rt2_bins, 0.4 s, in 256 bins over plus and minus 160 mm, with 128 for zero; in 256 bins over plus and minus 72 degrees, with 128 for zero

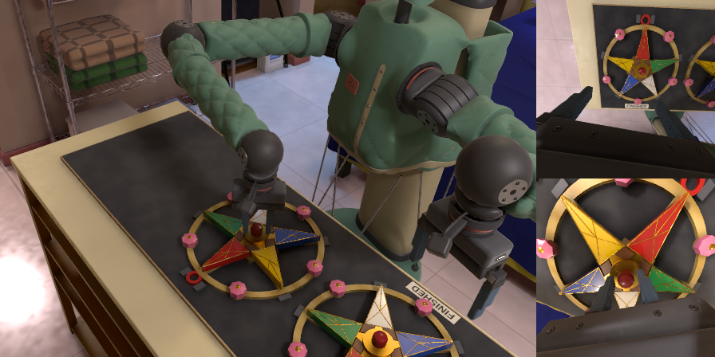R 653 290 66, -1 0 -100, 86 -52 0, 39. L 566 699 277, 0 0 -100, 0 -100 0, 110. Camera 1062 968 842, -42 -66 -63, -87 49 6

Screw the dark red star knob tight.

0 128 128 129 129 128 132 205 128 128 128 128 128 128 0
